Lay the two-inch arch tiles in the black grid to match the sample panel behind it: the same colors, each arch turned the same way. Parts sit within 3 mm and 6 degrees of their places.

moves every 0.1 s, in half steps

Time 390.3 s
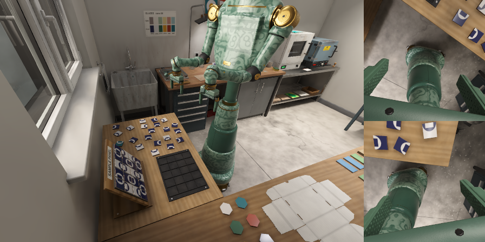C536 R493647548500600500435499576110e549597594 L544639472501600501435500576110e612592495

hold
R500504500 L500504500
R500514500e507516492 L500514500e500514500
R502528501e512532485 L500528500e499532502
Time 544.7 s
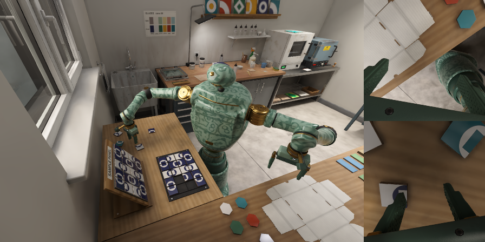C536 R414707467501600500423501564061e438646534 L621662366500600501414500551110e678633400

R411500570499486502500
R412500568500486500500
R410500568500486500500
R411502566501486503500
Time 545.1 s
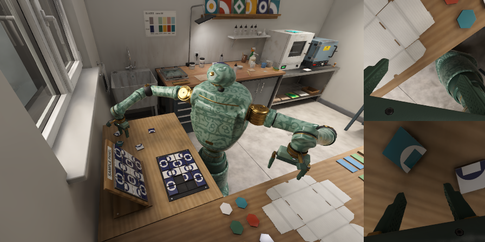C536 R394707482501600499417501556061e439643538 L621662366500600501414500551110e678633400

R417512559501486503500
R432520548501486503500
R462516529
R488506509502496501500
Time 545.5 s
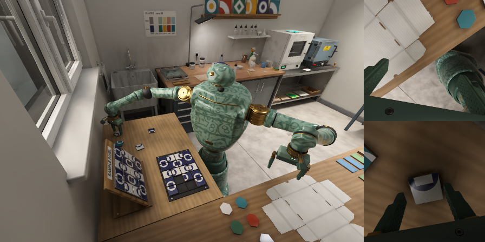C536 R380710492500600499413501549061e438646534 L621662366500600501414500551110e678633400

R500500500
hold
hold
R501510498
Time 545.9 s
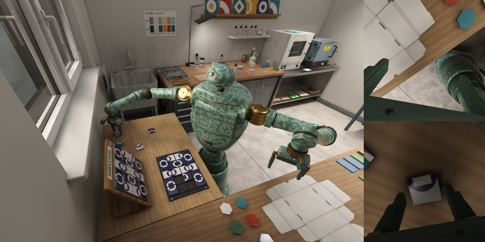C536 R380711492500600500412500548061e438647534 L621662366500600501414500551110e678633400

R499518497499500502500
R499514497
R501508498
hold
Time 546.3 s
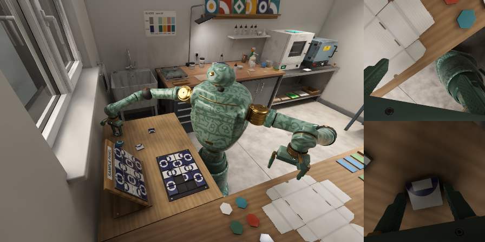C536 R380713492500600500412500548061e438648533 L621662366500600501414500551110e678633400

hold
R500498500500500500460
R499498502500500500460
R500500500498500499460
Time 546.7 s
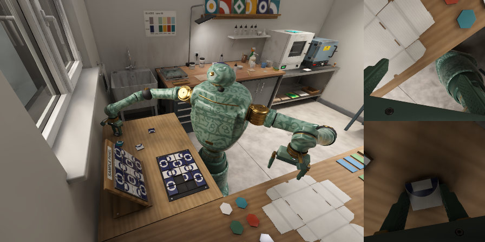C536 R380714492500600500412500548049e438648533 L621662366500600501414500551110e678633400

R502500501500500500490
R503496499500500500490
R508474494500500500490
R522452485
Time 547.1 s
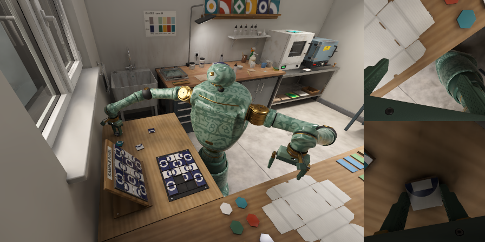C536 R380712491500600500412500548049e438647534 L621662366500600501414500551110e678633400

R549460464
R573480443
R583494434
R586500431499502497500
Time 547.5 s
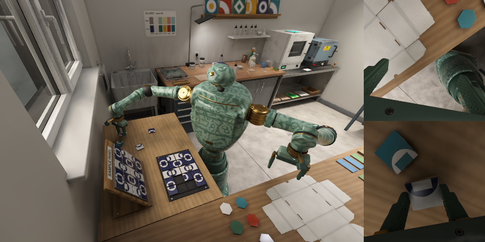C536 R394706480499600500412499548049e439643537 L621662366500600501414500551110e678633400

R589500430
R589500430501502498500
R587500429501504498500
R586498427498506499500
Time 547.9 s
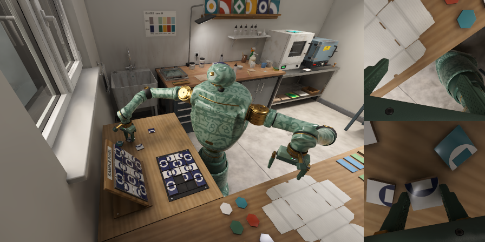C536 R413706465499600500413500550049e438647533 L621662366500600501414500551110e678633400

R584498426498508499500
R584498426500510500500
R583500428500510500500
R584500426501512498500
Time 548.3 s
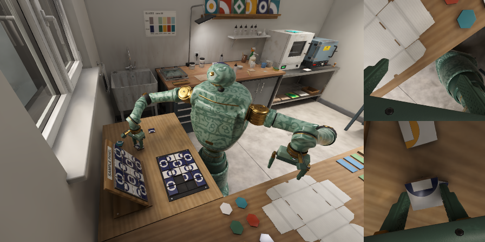C536 R431706449499600500417499556049e437655521 L621662366500600501414500551110e678633400

R582498425501514498500
R582498425498516499500
R581498427498518499500
R581498427500520500500
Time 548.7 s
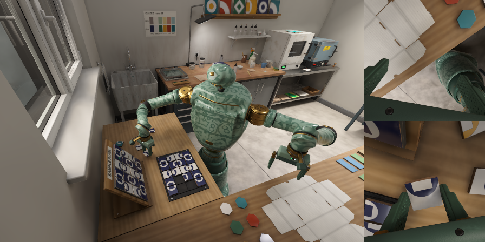C536 R449706433500600500424500565049e437660503 L621662366500600501414500551110e678633400

R580498425500520500500
R581498423498520499500
R581498423498520499500
R580498425498520499500e537506409
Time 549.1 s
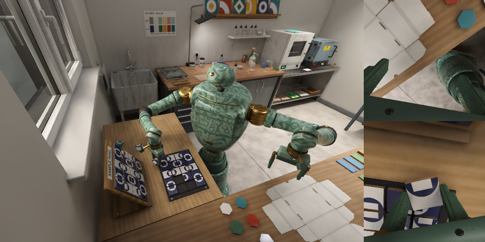C536 R467706416500600500435500576049e442661483 L621662366501600501414500551110e678633400

R578498424498522499500e545506410
R579500422498522499500e548500413
R577500421498520499500e556496414
R578498420498520499500e564496417
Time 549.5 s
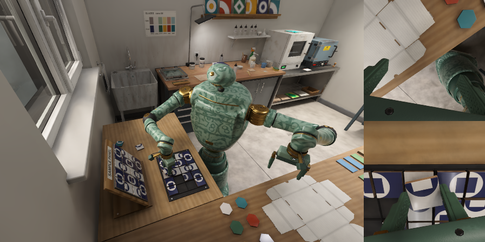C536 R484706399500600500448500585049e453661463 L621662366501600501414500551110e678633400

R575496421498520499500e571494421
R575500423498520499500
R566508428498520499500
R556516439498520499500
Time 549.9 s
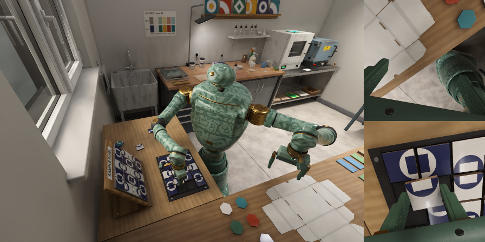C536 R500707382500600501462499592049e470659447 L621662366501600501414500551110e678632400

R532510465498512499500
R510502489498504499500
hold
hold
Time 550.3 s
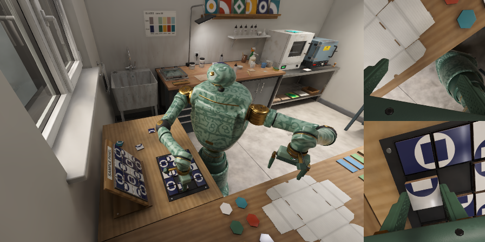C536 R504708377500600500467500594049e475659443 L621662366500600501414500551110e678632400

hold
hold
R497514501
R496526501
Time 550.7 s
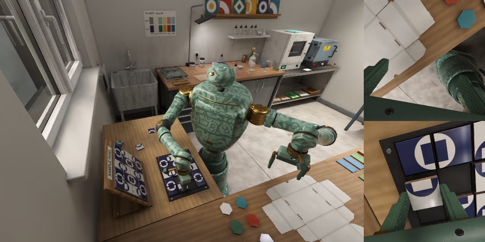C536 R504709377500600500467500594049e475659443 L621662366500600501414500551110e678632400

R498522499
R500510500500500500512
hold
hold
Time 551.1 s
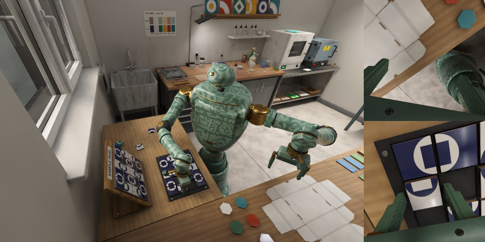C536 R504713377500600500467500594061e476661444 L621662366500600501414500551110e678632400

hold
R499496502
R493480514
R484466533
R470472559
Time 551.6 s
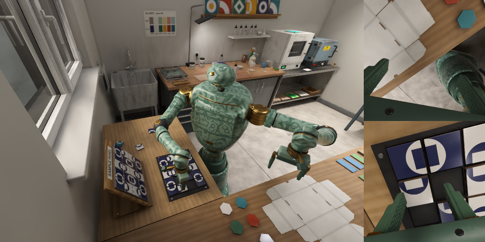C536 R501708382500600499467501594061e472659446 L621662366500600501414500551110e678632400

R462488582
R455498594e423510572
R454502598e427510578
R455502596e433504580
